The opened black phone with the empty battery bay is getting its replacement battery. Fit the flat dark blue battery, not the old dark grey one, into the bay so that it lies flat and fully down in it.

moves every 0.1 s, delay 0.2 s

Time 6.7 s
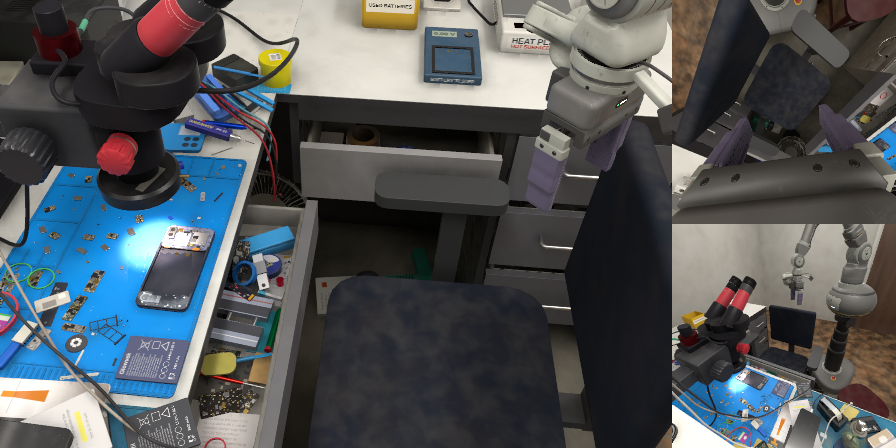C545 R565621387500600500422500437094e584487354

hold
R498500500500501500500
R490502500500504502500
R476505501501509505500
R458508500501516509500e493510507
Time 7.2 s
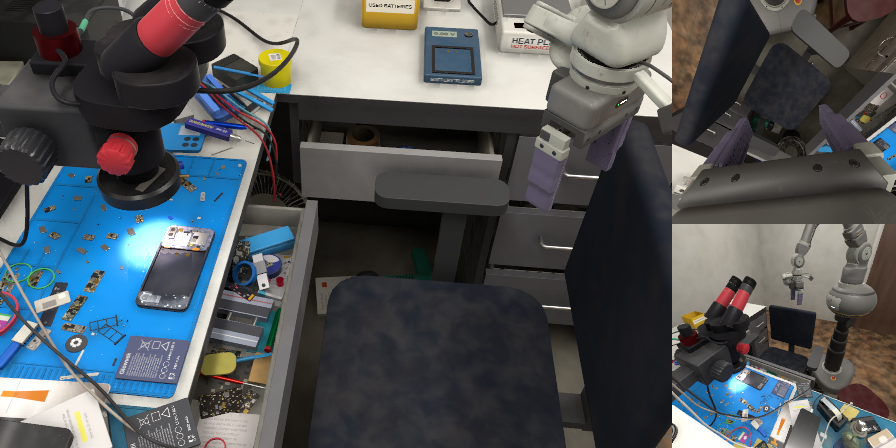C545 R565621387500600500422500437094e584487354

R439510499500524513500e490514511
R420511495498532517500e488519514
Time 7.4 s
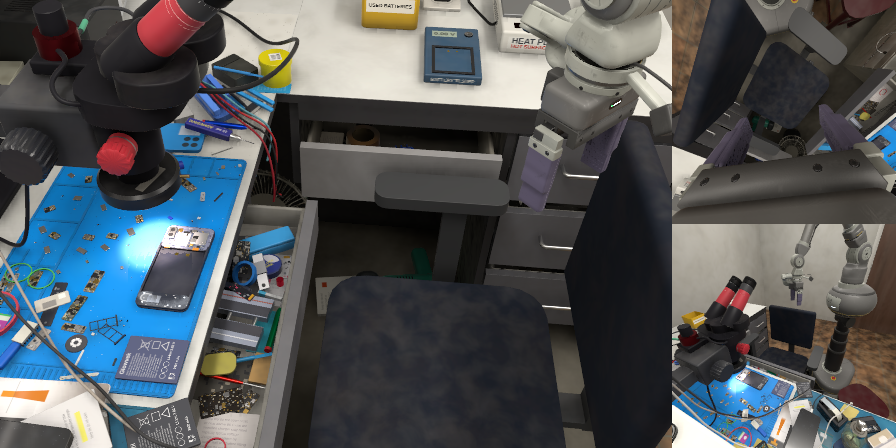C545 R562622387498600500420499440094e583488355

R403510491495540521500e486523516
R390508485491547524500e485527518
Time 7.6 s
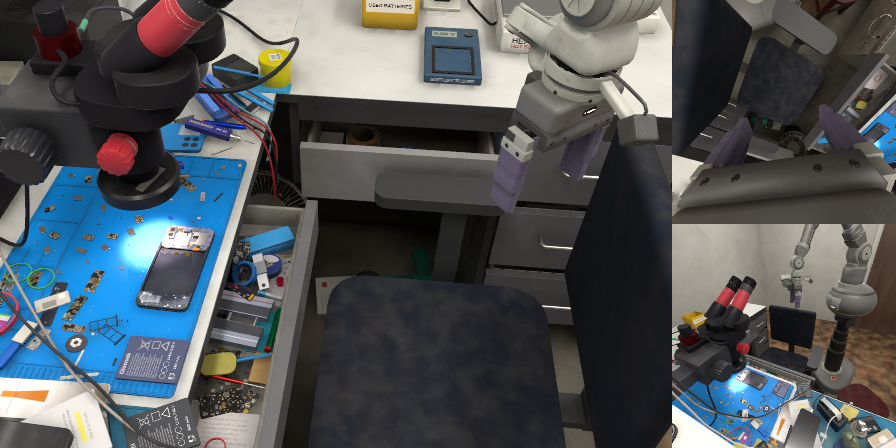C545 R554624387493600501414494449094e582490356

R381502480485553527500e484530519
R376495475479558530500e484533520
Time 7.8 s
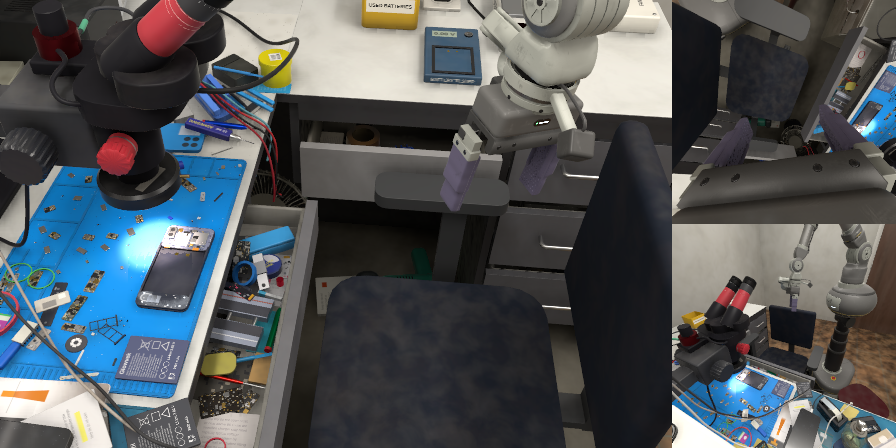C545 R540626387483599502407485467094e579493358

R377486472473561531500
R383479471467562530500
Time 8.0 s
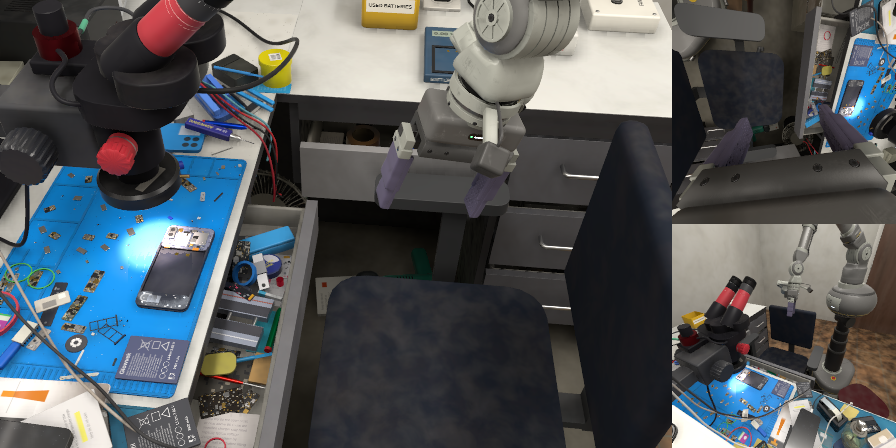C545 R522627384471596502404471495094e576498361

R392472474462561529500e490536520
R405468478459558527500
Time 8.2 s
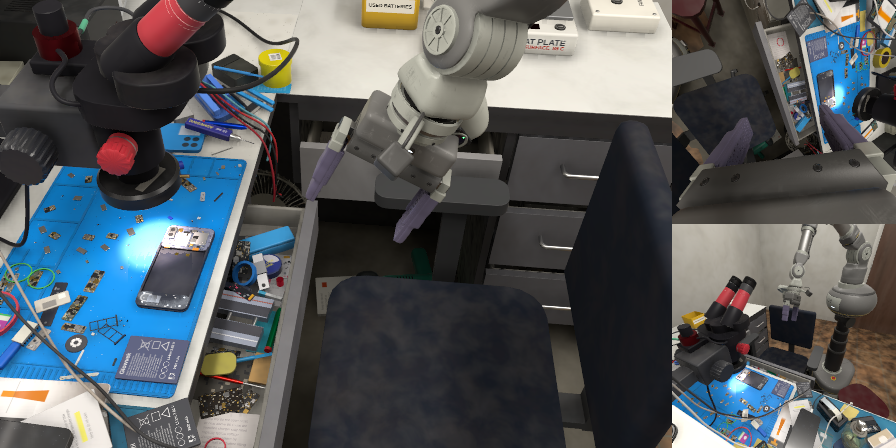C545 R502626379456590503414457529094e573503363

R418466483459553525500
R433467488461546521500e495530516
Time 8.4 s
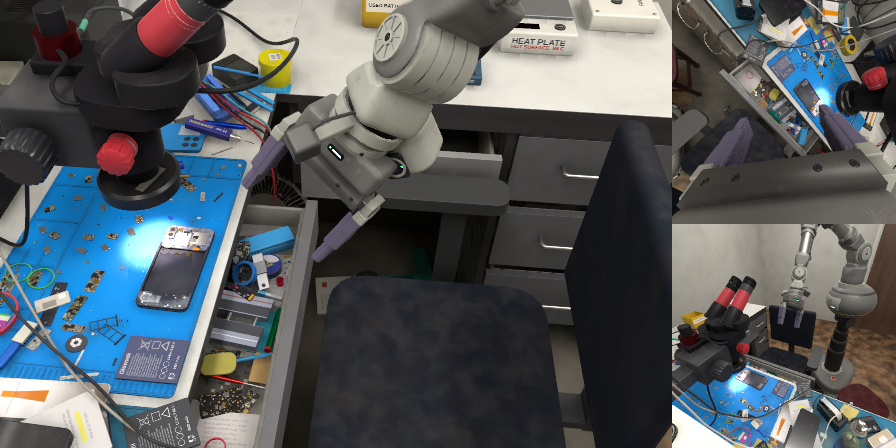C545 R484622375444583503437455563094e570508365

R448471493465539518500e496525513
R461476496471530514500e497520510
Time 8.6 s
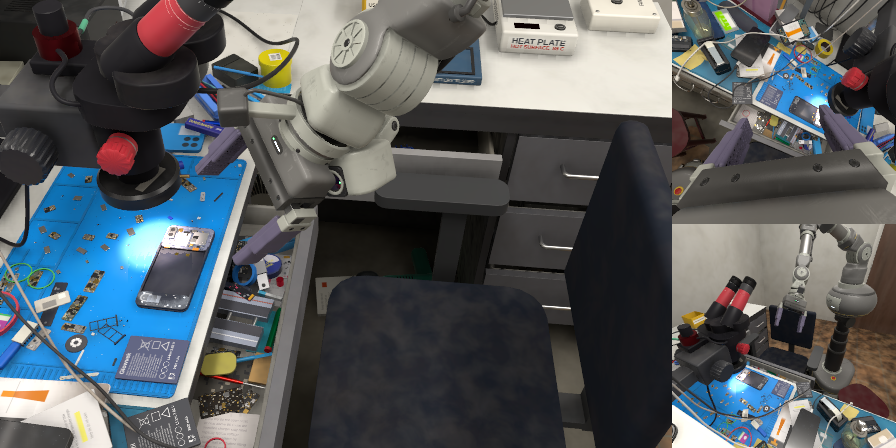C545 R470617372434575504466465587094e569513368

R474483498479521510500e500516509
R485490499488512506500
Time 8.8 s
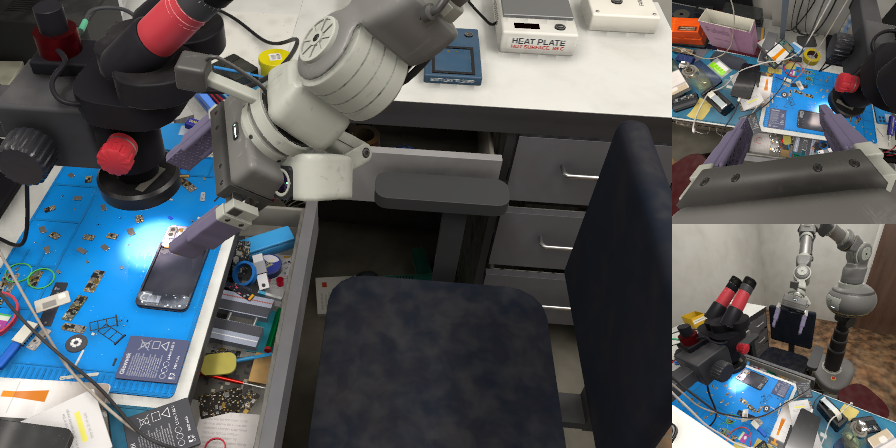C545 R461612370428569506490481598094e568517369

hold
R498498500
